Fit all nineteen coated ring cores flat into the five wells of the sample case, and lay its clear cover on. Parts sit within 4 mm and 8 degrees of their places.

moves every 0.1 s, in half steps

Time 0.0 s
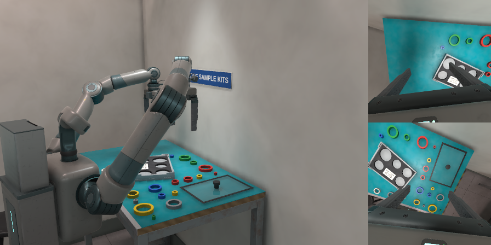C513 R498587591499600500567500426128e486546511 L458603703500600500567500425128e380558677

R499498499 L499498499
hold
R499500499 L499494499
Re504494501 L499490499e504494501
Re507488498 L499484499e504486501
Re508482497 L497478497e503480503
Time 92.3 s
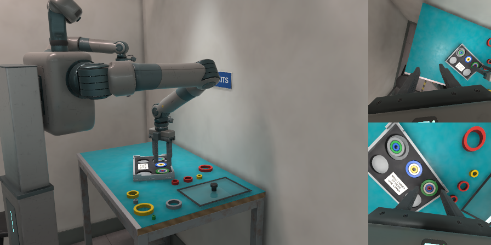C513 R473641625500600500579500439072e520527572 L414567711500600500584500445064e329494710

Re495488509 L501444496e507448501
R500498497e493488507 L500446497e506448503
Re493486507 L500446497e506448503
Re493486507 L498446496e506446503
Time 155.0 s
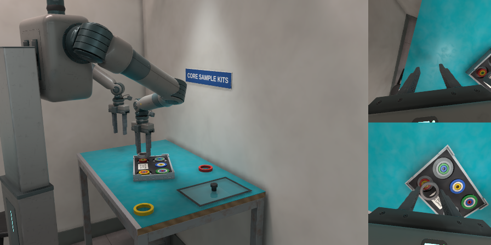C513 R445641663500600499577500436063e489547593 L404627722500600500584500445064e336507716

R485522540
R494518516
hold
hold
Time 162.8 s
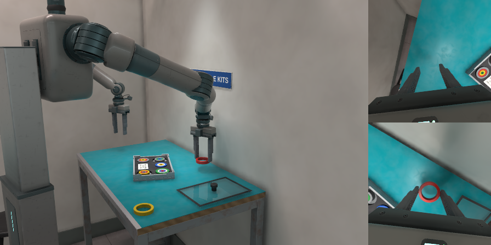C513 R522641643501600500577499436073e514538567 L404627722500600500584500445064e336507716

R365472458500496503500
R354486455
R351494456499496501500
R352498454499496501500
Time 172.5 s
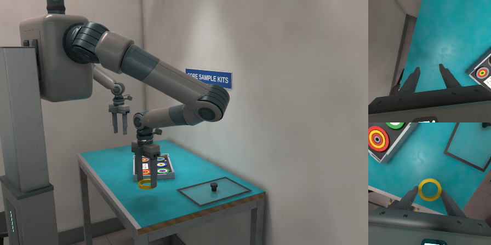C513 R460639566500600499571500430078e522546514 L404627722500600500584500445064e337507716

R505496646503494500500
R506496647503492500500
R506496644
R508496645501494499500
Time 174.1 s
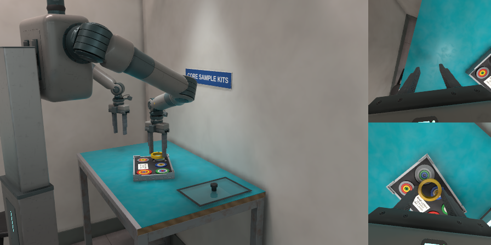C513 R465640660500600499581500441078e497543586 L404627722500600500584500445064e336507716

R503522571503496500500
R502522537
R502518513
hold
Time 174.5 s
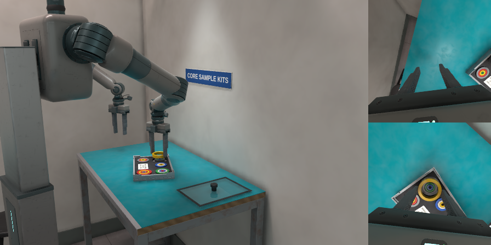C513 R465643669500600500582500442078e490545593 L404627722500600500584500445064e336507716

hold
hold
R500498497
hold
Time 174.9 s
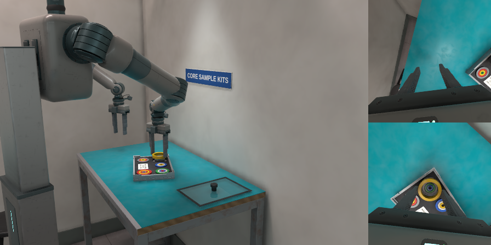C513 R465644669500600500582500442078e490545593 L404627722500600500584500445064e336507716

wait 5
R501496496
hold
hold
hold
hold
R500502497
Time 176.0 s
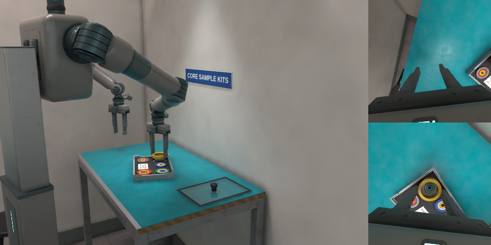C513 R465644669500600500582500442078e490545593 L404627722500600500584500445064e336507716

R500508497499500499500
R497516497
R497518497
R498518496
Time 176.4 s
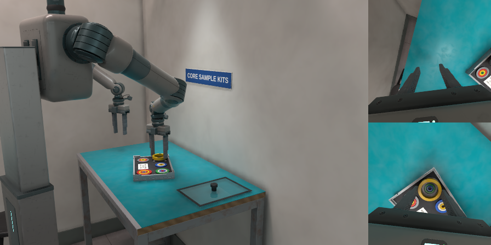C513 R465646669500600499582499442078e488546593 L404627722500600500584500445064e336507716

R501516496
R500516497
R500514497
hold
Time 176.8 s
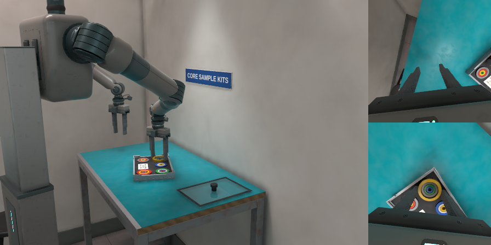C513 R465650669500600499582499442078e487548594 L404627722500600500584500445064e336507716

hold
hold
R500498497
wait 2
R500498497500500500510
R500498497500500500505
hold
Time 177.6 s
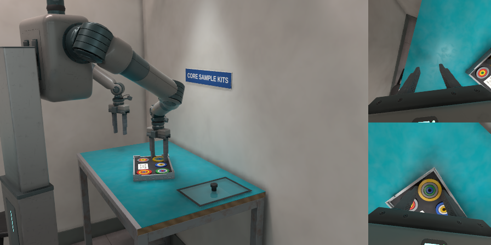C513 R465650669500600500582500442078e486548594 L404627722500600500584500445064e336507716

hold
hold
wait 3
R500486497
R501472493
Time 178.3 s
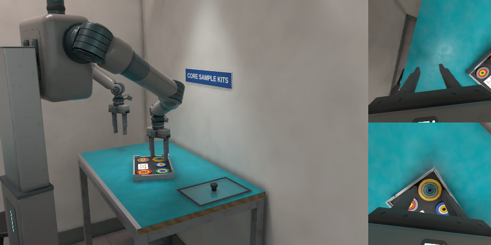C513 R465650669500600500582500442083e486548594 L404627722500600500584500445064e336507716

R512452478500504500500
R529444456500508500500
R551452427500514500500
R568468405500518500480
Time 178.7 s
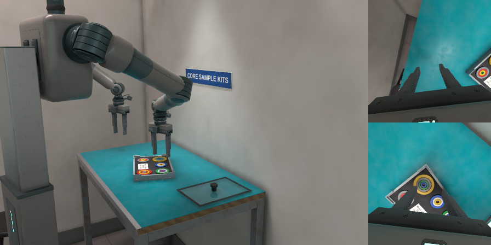C513 R470642662501600500579499439082e495544589 L404627722500600500584500445064e336507716

R577486389501522501500
R583494383500524500500
R583498380499524501500
R583498383499524501500
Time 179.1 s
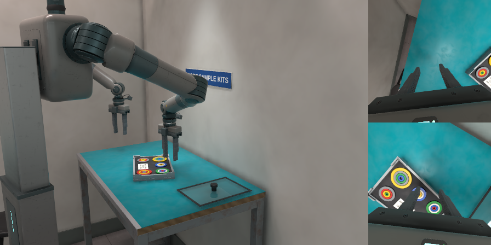C513 R483641644500600500570500429063e509542572 L404627722500600500584500445064e336507716

R583498383499522501500
R584498382500522500500
R583498380500522500500
R583498380500524500500
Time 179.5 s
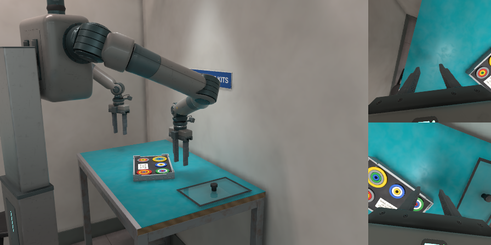C513 R497641626500600500561500421063e519540553 L404627722500600500584500445064e336507716

R583498380500524500500
R584498382500524500500
R584498382499524501500
R583498383499522501500
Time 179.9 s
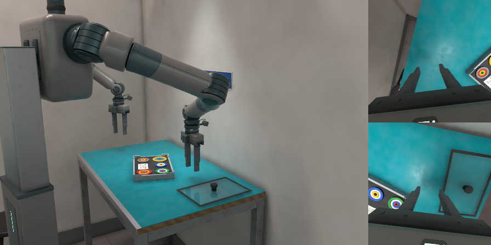C513 R510641608500600500550500413063e525537534 L404627722500600500584500445064e336507716

R581498382500522500500
R581500382500522500500
R578500385500522500500
R575502395500522500500
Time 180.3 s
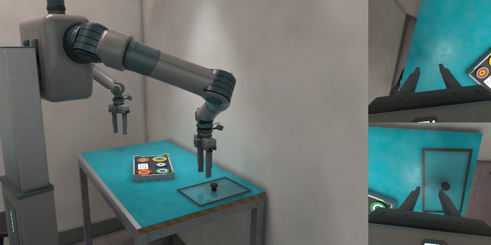C513 R523641590500600500539500408063e527534516 L404627722500600500584500445064e336507716

R561502415499518499500
R547506440499512499500
R530508465
R516508482500504500500
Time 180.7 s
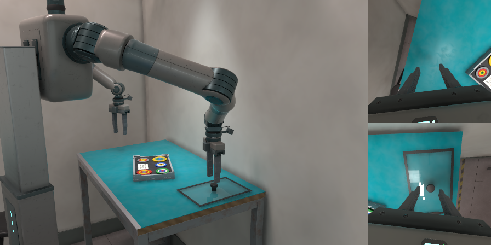C513 R531642580500600500533500406063e527532507 L404627722500600500584500445064e336507716

R505506494
hold
hold
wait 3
R497498500
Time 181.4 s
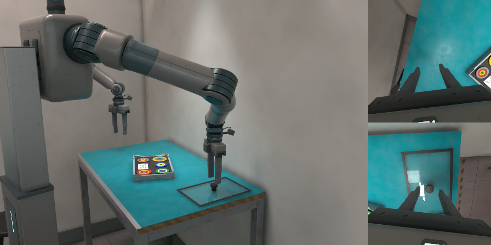C513 R532643580500600500532500405063e527532506 L404627722500600500584500445064e336507716

R496498502
hold
hold
R499500499
hold
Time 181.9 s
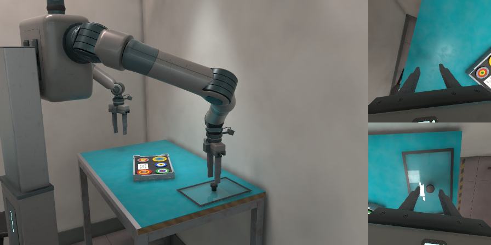C513 R531643580500600500532500405063e527532506 L404627722500600500584500445064e336507716

hold
R500512497
R503524497
R504540496
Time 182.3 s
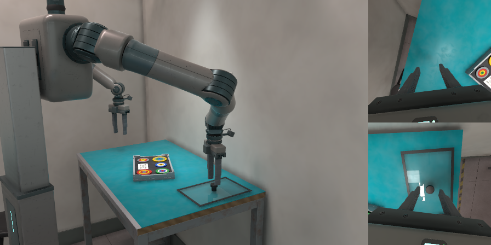C513 R531645580500600500532500405063e526533507 L404627722500600500584500445064e336507716

R503546497
R503542497
R500530497
R499516499
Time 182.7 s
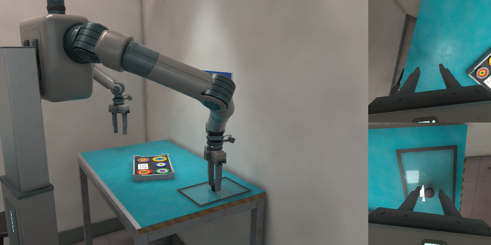C513 R532652580500600500532500405063e525537509 L404627722500600500584500445064e336507716

hold
hold
R499498499500500500460
R499498499500500500460
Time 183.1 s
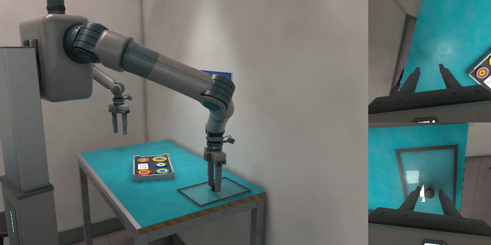C513 R532653580500600500532500405046e525538509 L404627722500600500584500445064e336507716

R499498499500500500460
R500498500500500500488
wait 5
R501498499
hold
hold
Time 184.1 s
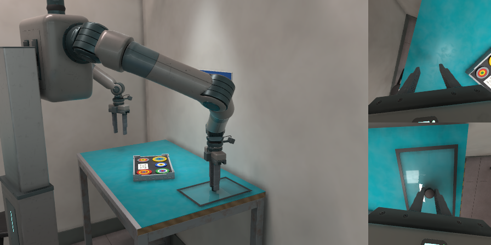C513 R532652580500600500532500405031e525538509 L404627722500600500584500445064e336507716

R500484500
R499466499
R494430503500498500500
R485406511500494500500
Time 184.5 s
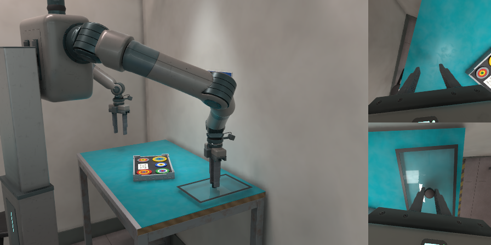C513 R532647580500600500533500405031e526536508 L404627722500600500584500445064e336507716

R456408536500480500500
R426432563500468500500
R402462584500456500500e508498580
R392480597500452500500
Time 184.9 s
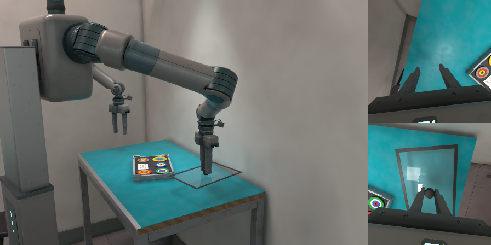C513 R521637590500600500548500412031e528531512 L404627722500600500584500445064e336507716

R388492598500450500500
R387494600500450500500
R385496598500450500500
R385496598501448501500
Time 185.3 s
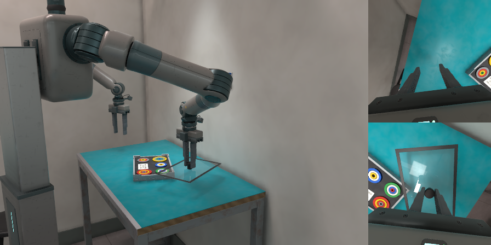C513 R503636606500600500571499429031e527534529 L404627722500600500584500445064e336507716

R385496598501448501500
R388498598501448501500
R388498598500450500500
R388496598500450500500
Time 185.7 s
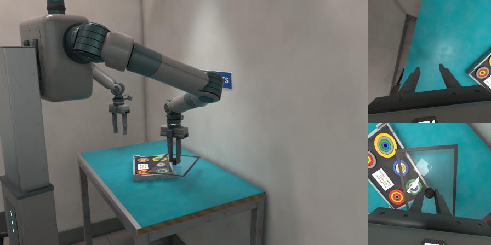C513 R485636622500600500588500452031e522537549 L404627722500600500584500445064e336507716

R388496598500450500500
R390496597500450500500
R391500595501450501500
R396506589503454500500
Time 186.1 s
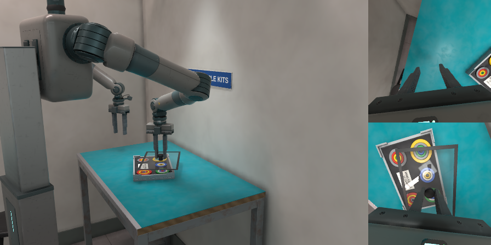C513 R468637638500600499598500478031e513539569 L404627722500600500584500445064e336507716

R415516572503462500500
R441524549503474500500
R469524525
R486518509500494500500
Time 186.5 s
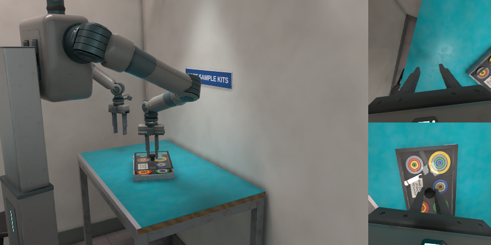C513 R458640646500600500600500493031e504542580 L404627722500600500584500445064e336507716

R494510500
hold
hold
hold
